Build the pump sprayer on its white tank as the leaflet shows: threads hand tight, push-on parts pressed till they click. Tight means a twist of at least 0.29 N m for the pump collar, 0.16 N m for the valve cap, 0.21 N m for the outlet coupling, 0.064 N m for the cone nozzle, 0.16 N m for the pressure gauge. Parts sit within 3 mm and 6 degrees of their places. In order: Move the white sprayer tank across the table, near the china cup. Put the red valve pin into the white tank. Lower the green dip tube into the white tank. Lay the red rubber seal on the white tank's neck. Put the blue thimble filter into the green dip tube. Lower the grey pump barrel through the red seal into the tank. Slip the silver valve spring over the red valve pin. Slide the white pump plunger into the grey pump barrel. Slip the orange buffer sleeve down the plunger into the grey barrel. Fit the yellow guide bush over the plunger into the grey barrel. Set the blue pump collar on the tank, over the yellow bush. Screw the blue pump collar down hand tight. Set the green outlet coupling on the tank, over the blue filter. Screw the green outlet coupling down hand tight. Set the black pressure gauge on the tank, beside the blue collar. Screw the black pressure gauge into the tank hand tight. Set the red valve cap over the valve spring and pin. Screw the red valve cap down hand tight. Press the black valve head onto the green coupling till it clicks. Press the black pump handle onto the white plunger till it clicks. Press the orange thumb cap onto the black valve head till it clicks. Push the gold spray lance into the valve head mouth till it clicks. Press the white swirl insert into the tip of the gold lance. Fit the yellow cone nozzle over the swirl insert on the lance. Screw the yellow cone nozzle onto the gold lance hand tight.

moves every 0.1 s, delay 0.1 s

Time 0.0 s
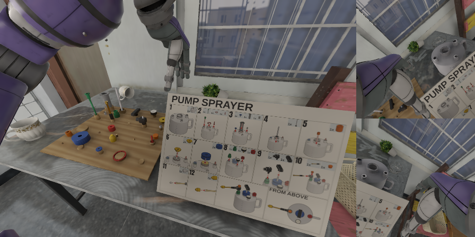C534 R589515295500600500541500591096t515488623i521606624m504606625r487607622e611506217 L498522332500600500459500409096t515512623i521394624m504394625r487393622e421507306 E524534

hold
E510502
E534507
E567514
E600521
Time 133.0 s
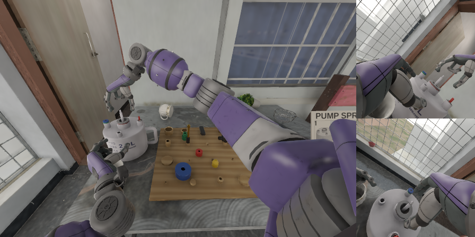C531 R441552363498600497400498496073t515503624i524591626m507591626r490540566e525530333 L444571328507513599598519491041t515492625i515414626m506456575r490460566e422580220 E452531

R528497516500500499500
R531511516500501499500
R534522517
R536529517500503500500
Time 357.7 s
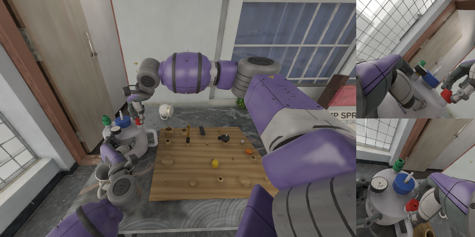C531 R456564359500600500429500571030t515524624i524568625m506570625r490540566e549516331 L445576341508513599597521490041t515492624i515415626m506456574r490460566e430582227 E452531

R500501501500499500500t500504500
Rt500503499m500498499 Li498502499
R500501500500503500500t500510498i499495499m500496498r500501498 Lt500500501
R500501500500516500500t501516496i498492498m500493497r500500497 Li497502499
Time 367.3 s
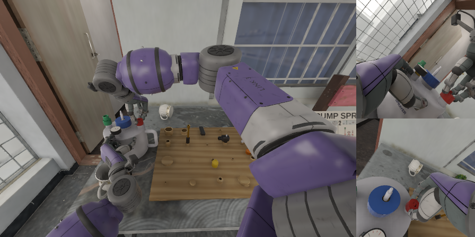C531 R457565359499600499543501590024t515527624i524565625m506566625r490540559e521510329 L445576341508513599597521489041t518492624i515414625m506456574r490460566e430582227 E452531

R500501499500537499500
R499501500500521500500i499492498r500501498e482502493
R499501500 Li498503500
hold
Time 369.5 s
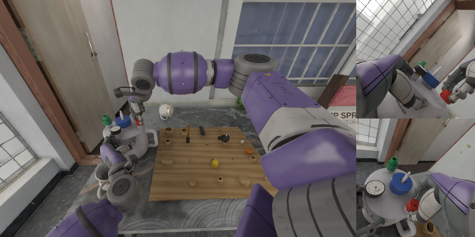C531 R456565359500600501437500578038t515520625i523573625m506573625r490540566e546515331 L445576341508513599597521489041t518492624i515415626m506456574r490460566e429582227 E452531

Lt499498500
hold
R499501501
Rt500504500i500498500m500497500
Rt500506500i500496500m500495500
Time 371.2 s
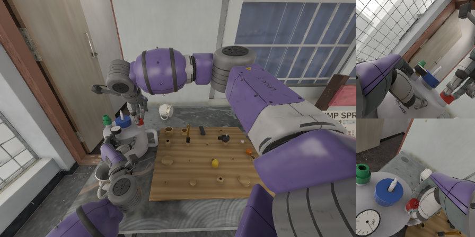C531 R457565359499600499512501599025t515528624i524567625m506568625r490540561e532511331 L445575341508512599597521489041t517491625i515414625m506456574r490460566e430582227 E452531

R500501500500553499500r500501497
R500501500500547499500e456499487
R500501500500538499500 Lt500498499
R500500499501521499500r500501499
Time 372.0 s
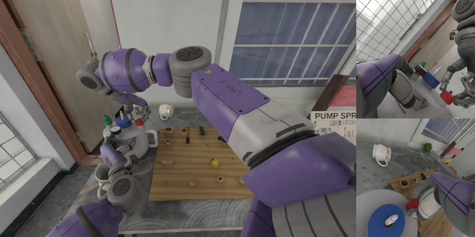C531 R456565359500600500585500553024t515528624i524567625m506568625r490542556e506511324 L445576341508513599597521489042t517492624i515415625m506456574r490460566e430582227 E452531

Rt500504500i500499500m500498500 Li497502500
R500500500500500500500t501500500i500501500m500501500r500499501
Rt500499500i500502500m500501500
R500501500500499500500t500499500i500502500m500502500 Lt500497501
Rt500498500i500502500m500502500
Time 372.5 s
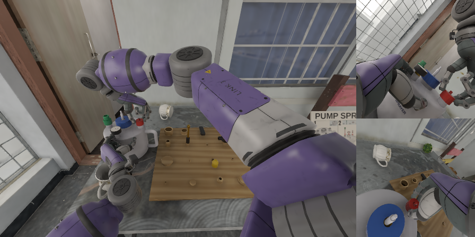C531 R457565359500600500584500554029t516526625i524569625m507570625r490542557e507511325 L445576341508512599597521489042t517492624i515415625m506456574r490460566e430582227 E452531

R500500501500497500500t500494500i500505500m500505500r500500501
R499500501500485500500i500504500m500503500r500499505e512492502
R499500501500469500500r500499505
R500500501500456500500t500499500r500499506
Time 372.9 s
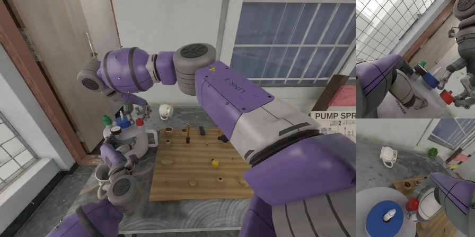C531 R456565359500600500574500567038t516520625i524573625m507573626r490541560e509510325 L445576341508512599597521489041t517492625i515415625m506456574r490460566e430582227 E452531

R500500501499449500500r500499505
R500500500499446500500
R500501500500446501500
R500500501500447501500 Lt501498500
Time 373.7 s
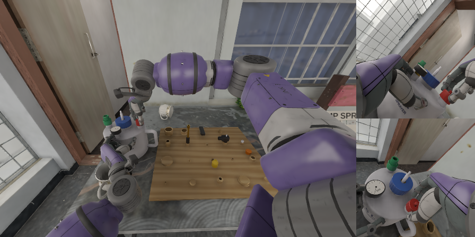C531 R456565359501600500437501578038t516520625i524573625m507573626r490540566e546515331 L445576341508513599597521489041t518492625i515414625m506456574r490460566e429582227 E452531

hold
R500500501
hold
Li498502500
hold
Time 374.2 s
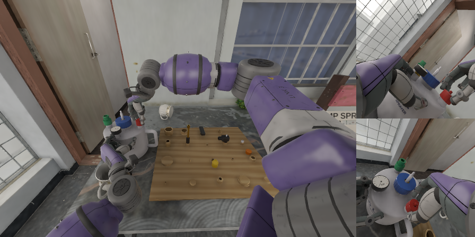C531 R456565359500600500428500569038t516520625i524573625m507573626r490540566e549517331 L445576341508512599597521489041t518492625i515415626m506456574r490460566e430582227 E452531

Rt499507500i500495500m500494500
Lt500498499
Rt500506500i500495500m500494500
R500501501500499500500t500502499i499500500m500499499
Rt501507498i499498499m500498498 Li498502499
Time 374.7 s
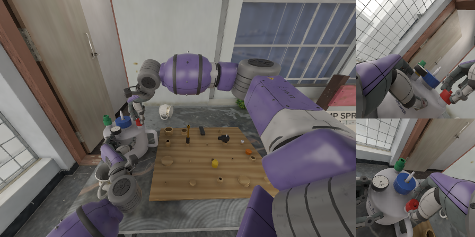C531 R456565359500600500428500569028t515525625i524568625m507568626r490540566e549517331 L445576341508512599597521489041t518492624i515415626m506456574r490460566e430582227 E452531

Rt501511497i499497499m500496498r500500497
R499500500499509500500e496493499
R499500500499525500500i500497500r500500497 Lt500498501
R499500500500538500500t501511497i500496499m499495498r500500497
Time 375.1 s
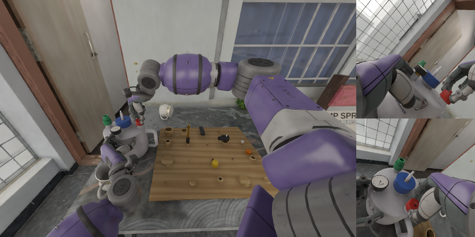C531 R457565359500600499435500576026t515527624i523568625m507568625r490540563e547515331 L445576341508513599597521489041t518491624i515414625m506456574r490460566e430582227 E452531

R499501500500548500500t502513497i500495499m499494498
R499501500500552499500t502514497i499494499m499493498r500500497e455486497 Li498503500
R499500500500554499500t502516496i499493499m500492498r500501497
R500500500501555499500i499493498
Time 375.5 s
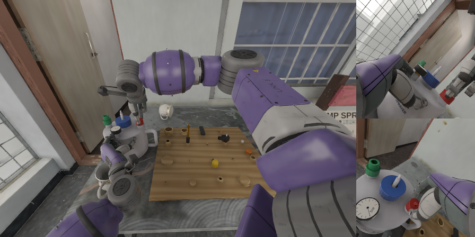C531 R456565359499600499502501600024t515528624i524567625m506567625r490540560e529510330 L445575341508513599597521489041t518491624i515414625m506456574r490460566e430582227 E452531

R500501500500555499500t502516496i499492498m500491498r500501498e449499490
R500501500500550499500m500491497r500501498
R500501500500543499500e460500487
R500501500500530499500 Lt500499500
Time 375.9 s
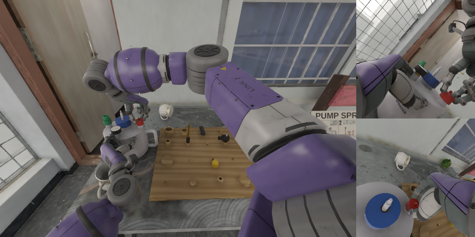C531 R457565359499600500567501574024t515528624i524567625m506567625r490541557e514511327 L445576341508513599597521489041t518491624i515415625m506456574r490460566e430582227 E452531

R500501499500514499500t501515496i499493499m499493498r500501499
R500501500500503500500t501512497i499495499m499494498
Ri499494498
Rt500512497m500494498
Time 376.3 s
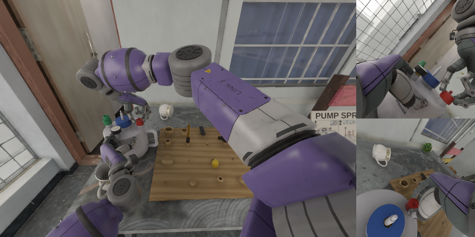C531 R457565359500600500585500553024t516528624i524567626m506566625r490543556e506511324 L445576341508513599597521489041t518492624i515415625m506456574r490460566e430582227 E452531

Rt500506498i500497499m500497499
Rt500501500i500500501m500499500 Li497503500
Rt500499500i500501501m500501500
Rt500499500i500502500m500502500
Rt500498500i500502500m500502500
Rt500497500i500503500m500503500
R500500500500491500500t499495500i500505500m500505500r500499504
R500500501500476500500i500503500m500504500r500498506
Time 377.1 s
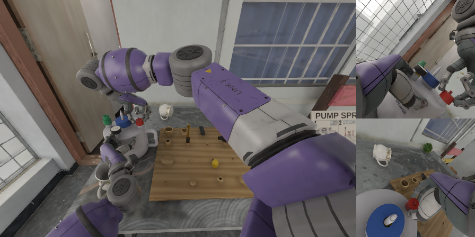C531 R457565359500600500585500553030t516524625i524570626m506569625r490543556e506511324 L445575341508512599597521489041t518492624i515415626m506456574r490460566e430582227 E452531

R500500501500462500500r500498508e532490508
R499500501500453500500 Li498502500
R499500500500447500500r500500504
R500501500499447500500r500500502
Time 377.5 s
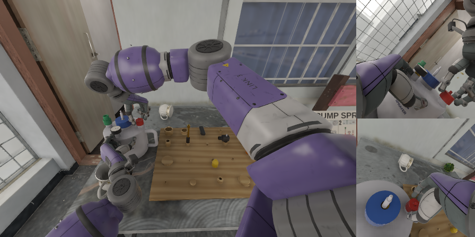C531 R457565359500600500546500589038t515521625i524573626m506573625r490540564e519508328 L445575341508512599597521489041t518492624i515415626m506456574r490460566e430582227 E452531

R500500500499445501500 Lt500499499
R500500501500446501500
R500500501500451501500 Lt499499500
R500501501499457500500
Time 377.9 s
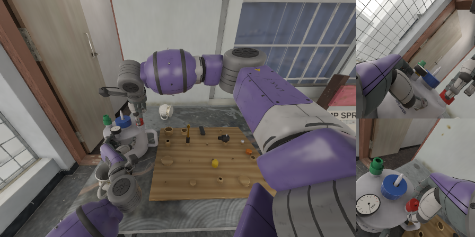C531 R456565359501600500466500594038t515520625i524573626m506573625r490540566e541512331 L445575341508513599597521489041t518492624i515415626m506456574r490460566e429582227 E452531

R500500501500469501500
R500500502500485501500
Lt500498500
R499500501
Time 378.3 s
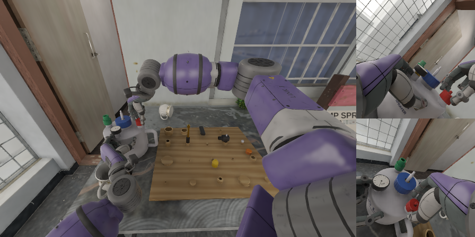C531 R457565359500600501427500568038t515520625i524573626m506573625r490540566e549517331 L445575341508512599597521489041t517492624i515415626m506456574r490460566e430582227 E452531

Li498502499
Rt500505500i500493500m500495500
hold
Rt500505500i500493500m500495500
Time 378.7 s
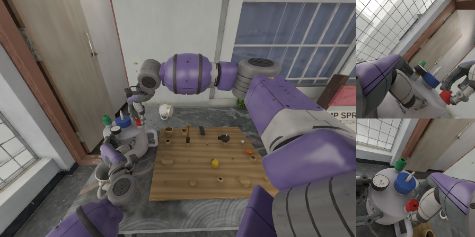C531 R456565359500600500427500569030t515524625i524568626m506570625r490540566e549517331 L445576341508513599597521489041t517491624i515414625m506456574r490460566e430582227 E452531

Rt500505500m500496500
Rt500504499i499497499m500499499
Rt500509497i499495498m500497498r500500498
R500501500500509500500t501511497i499494498m500496498r500500497
R500501500500525500500e488492500
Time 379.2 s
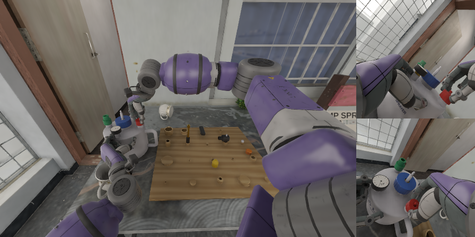C531 R456565359500600500431500572025t515526624i524566625m506567624r490540564e549517331 L445576341508513599597521489041t517491624i515414625m506456574r490460566e430582227 E452531

R500500500500539500500t501511498r500500497 Li498503500
R500500500500547500500i499494499m500495499r500500497e465485499
R500501501500553500500t502511497i499493498
R500501501500555499500t502513497i498492498m500493498r500500497
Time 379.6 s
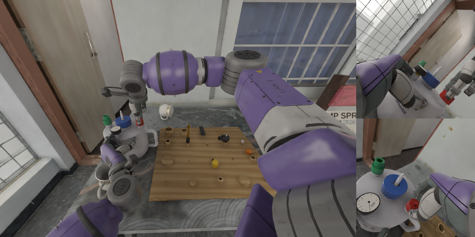C531 R457565359499600500492500600025t515527624i524566626m506567625r490540560e535512331 L445576341508512599597521489041t517492624i515415625m506456574r490460566e430582227 E452531

R500501500500554499500t502514496i498491497e449494492 Li498502500
R500501500500553499500r500501497
R500501500500550499500e455501488
R500501500500543499500i499492498e462500487
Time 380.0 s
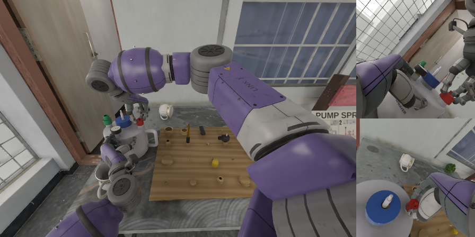C531 R457565359500600499560501580024t515527624i524565625m506567625r490541557e518510328 L445575341508513599597521489041t517492624i515415625m506456574r490460566e430582227 E452531

R500501499501531499500r500501499
R500501499501514500500
R500500500
Li497502500
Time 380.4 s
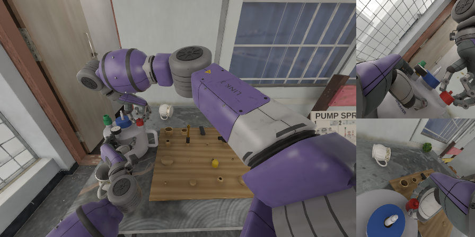C531 R457565359500600500585500552024t515527624i525566625m506567625r490542556e506511324 L445576341508513599597521489041t517492624i515415625m506456574r490460566e430582227 E452531

hold
Rt501507499i499496499m500497499
R499501500500500500500t500499500i500499500m500499500
Ri500501500m500501500
Rt500499500i500502500m500502500
R500500500500499500500t500498500i500502500m500502500 Lt500498501
Rt500497500i500503500m500502500
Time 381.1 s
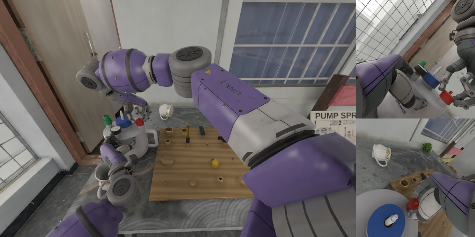C531 R457565359500600500585500553028t515526624i525568626m506569625r490542556e506511324 L445576341508512599597521489041t517492624i515415626m506456574r490460566e430582227 E452531

R500500501500491500500t500495500i499506500m500504500r500499504
R499501501500475500500i499505500m500503500r500499505e519491505
R500500501500461500500i499503500r500499505
R501500501500453500500r500499505
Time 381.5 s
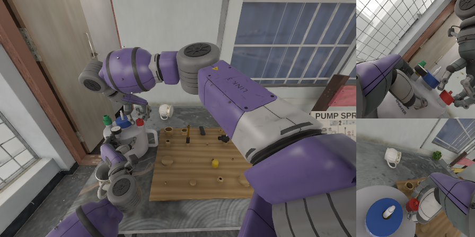C531 R457565359500600500562500579038t515521624i524574626m506573625r490541561e515509327 L445576341508512599597521489041t517492625i515415626m506456574r490460566e430582227 E452531

R500500501499448500500i500499500r500499505
R499500500499446500500 Lt501499499
R500501500500447500500 Li498502499
R500500501500447501500
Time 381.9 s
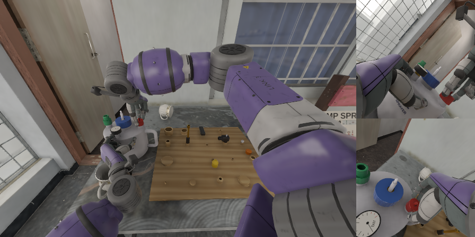C531 R456566359501600500496500600038t515520624i524573626m506573625r490540566e530510330 L445576341508512599597521489041t517492624i515415626m506456574r490460566e429582227 E452531

R500500501499450501500
R500500501499455501500
R500500501500468501500 Lt500499500
R500500502500486501500
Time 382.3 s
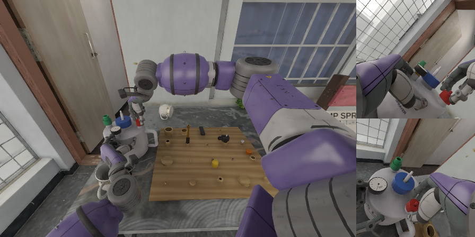C531 R457565359500600500432500573038t515520624i524573626m506573625r490540566e547516331 L445576341508513599597521489042t518492624i515414625m506456574r490460566e430582227 E452531

hold
hold
Lt500498500
R500501500t500504500i500494500m500495500
Lt500498501
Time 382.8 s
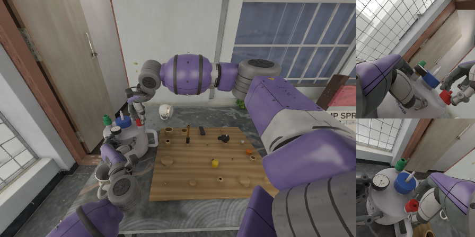C531 R457565359500600500426500568038t515520624i524573626m506573625r490540566e549517331 L445576341508513599597521489042t518492624i515414625m506456574r490460566e430582227 E452531

Rt500504500i500494499m500495500
Rt500503501i500497500m500496500 Li498503501
Rt500503500i500499500
Rt500502500i499498500m500499500
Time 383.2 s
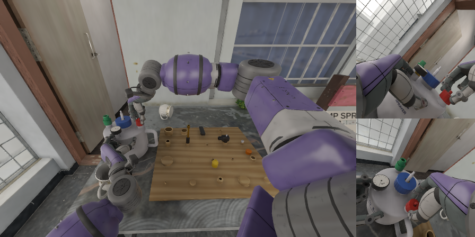C531 R457565359500600500427500568028t515524624i524567625m506567625r490540566e550518331 L445576341508512599597521489041t517492625i515414625m506456574r490460566e430582227 E452531

R500501500500509500500t501508497i499495498m500496498r500500498e496493499
R499501500500525500500t501514496i499492497m500493497r500500497
R499500500500540499500t502515496i499491498m500492497 Li498502499
R499500500500549500500t502515496i499491498m500492497r500500497
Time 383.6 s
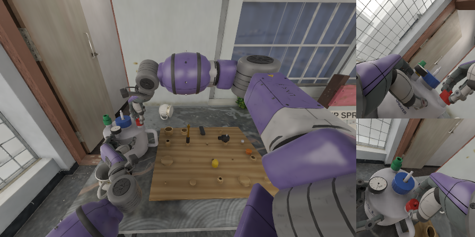C531 R457565359500600500439500579025t514526624i524566625m506567625r490540564e547515331 L445575341508512599597521489041t518492625i515415626m506456574r490460566e429582227 E452531

R500500501500554500500r500500497e456489498
R500500500500555500500 Lt501498499
R500501500500555499500r500500497e448492492
R500501500500554499500
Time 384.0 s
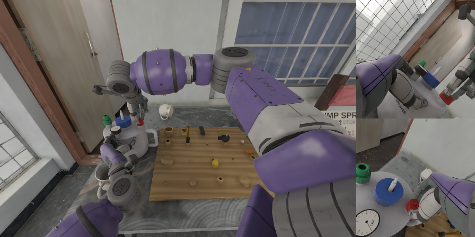C531 R457565359499600499513501599024t514527624i524565625m507566625r490540561e530511331 L445575341508513599597521489041t518492625i515415625m506456574r490460566e430582227 E452531

R500501499500550499500r500501497e453503489 Lt500498500
R500501499500545499500e459499486
R499500499500531499500
R499500500500514499500t502515496r500501499
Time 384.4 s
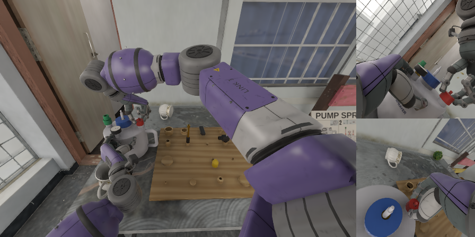C531 R457565359500600500578501562024t515527624i524565625m507566625r490541557e509510325 L445575341508513599597521489042t518492624i515415625m506456574r490460566e430582227 E452531

hold
hold
R500501500500500500500t502511497i498494498m499494498r500501499
Rt501504499i499498499m500498499r499500500
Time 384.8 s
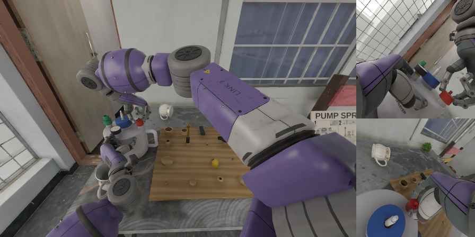C531 R457565359500600500586500552024t515527624i524565625m507566625r490542556e506511324 L445576341508513599597521489041t518492624i515414625m506456574r490460566e430582227 E452531

Rt500499500i500501500m500501500r500499500
R500500500500499500500r500499501
Rt500498500i500501500m500502500
R499500501500497500500t500498500i500502500m500502500
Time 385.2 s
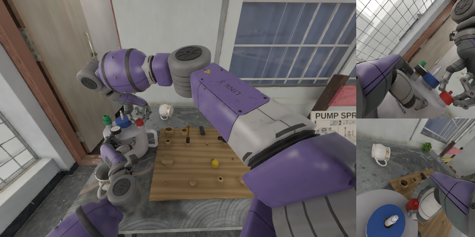C531 R457565359500600500585500552028t515525624i524567625m506568625r490541556e506511324 L445576341508513599597521489041t518492624i515414625m506456574r490460566e430582227 E452531

R499500501500483500500t499495500i500506500m500505500r500500501
R500500501500467500500t500496500i500506500r500499505 Li497503500
R501500500500456500500i500504500r500499505e539491510
R500500500500448501500i499501500r500499506 Lt499497501
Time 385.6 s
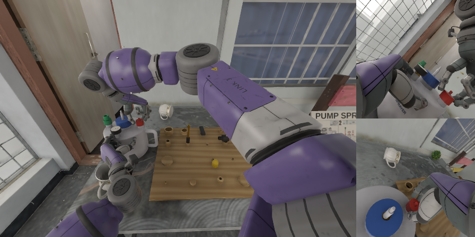C531 R457565359500600500569500572036t515521624i524572625m506572625r490541558e512509326 L445576341508513599597521489042t518492624i515414625m506456574r490460566e430582227 E452531

R499501500499447501500t500500501r500500505 Lt500497501
R500501501500447500500 Li498503499
R500500501500446500500
R500500501499447501500 Lt500498500
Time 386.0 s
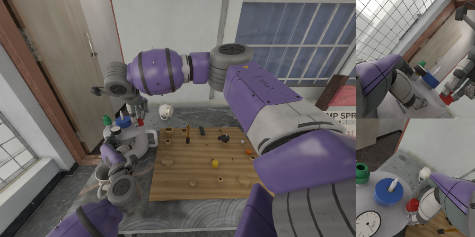C531 R457566359501600500486500599038t515520625i523574625m506573625r490540565e538512331 L445576341508512599597521489041t517491625i515414625m506456574r490460566e430582227 E452531

R500500501499451501500
R500500501500460501500
R500500501500477501500 Li498504500
R500500501500492501500
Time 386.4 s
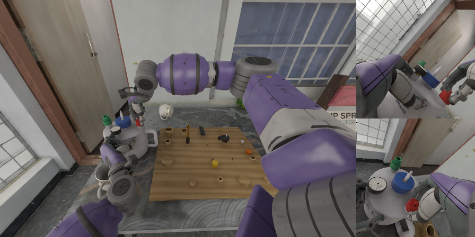C531 R457566359500600500428500569038t515520625i523574625m506573625r490540566e549517331 L445576341508513599597521489041t517491625i515414625m506456574r490460566e429582227 E452531

R499500501 Lt500499500
R499501501 Li498504500
Rt500504500i500497500m500498500
Rt500506500i500495500m500495500
Rt500506500i500495500
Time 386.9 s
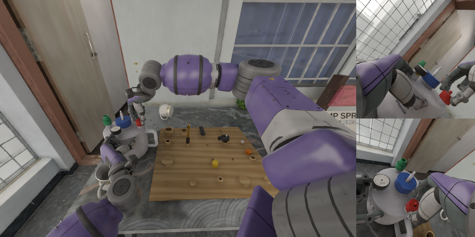C531 R456566359500600500426499567036t515521625i523573625m506573625r490540566e550518331 L445576341508512599597521489042t517492625i515415625m506456574r490460566e430582227 E452531

Rt500505500i500495500m500495500
Rt500503499i500499500m500500499 Lt500499499
Rt501508498i500498499m500498499r500500499
R500501500499503500500t501512497i500496499m500496499r500500497
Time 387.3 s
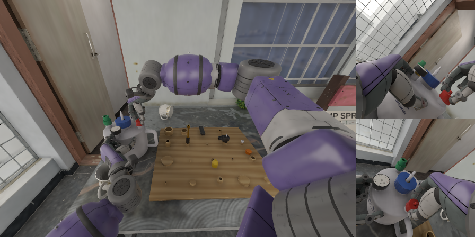C531 R456566359500600500426500567028t515525625i523568625m506568625r490540566e550518331 L445576341508512599597521489042t517492624i515415625m506456574r490460566e430582227 E452531

R500501500499518500500t501512497m500496499e490493500
R499501500500534499500t501513497i499494499m500494499r500500497 Lt500498500
R499501500500546499500t502513497m500493498r500500497
R499501501500552500500t503515496i499493498m499492497e459485498
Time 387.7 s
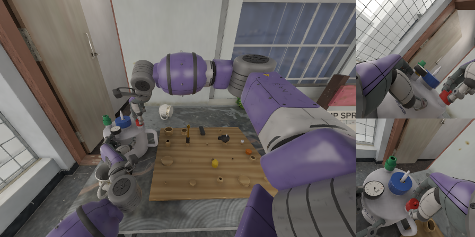C531 R457566359500600499454501589025t514527624i524567625m507568625r490541562e546515331 L445576341508512599597521490041t517492624i515415625m506456574r490460566e430582227 E452531

R499501501501554500500t503517495i499492498m499492497r500500497
R500500501501555499500 Lt500498501
R500501501500554499500r500501497e449499492
R500501500500554499500
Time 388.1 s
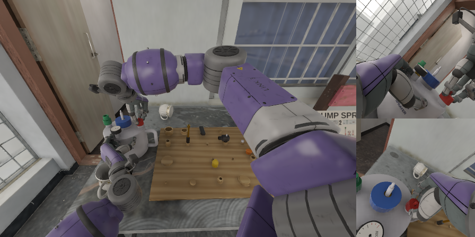C531 R457565359499600500543501590024t514528624i524566625m506567624r490541558e521510329 L445575341508512599597521490041t517492624i515415625m506456574r490460566e430582227 E452531

R500501500500548499500e454500487
R500501500500540499500r500501499e463498486
R500500500500524499500
R500501500500508500500
